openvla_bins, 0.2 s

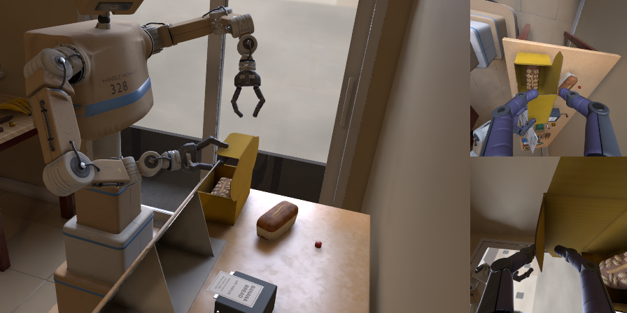R -35 -12 1317, 92 -14 37, -2 91 41, 23, tips 0 -23 146, 0 17 146. L 45 -151 1469, 1 100 4, 100 -1 -8, 33, tips 0 25 146, 0 -25 146. Base. Camera 1628, 8 -90 -42

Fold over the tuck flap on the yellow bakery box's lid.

126 127 127 129 127 131 69 128 127 128 128 128 128 144 148 130 129 149 130 52 128 124 128 128 133 128 128 128 128
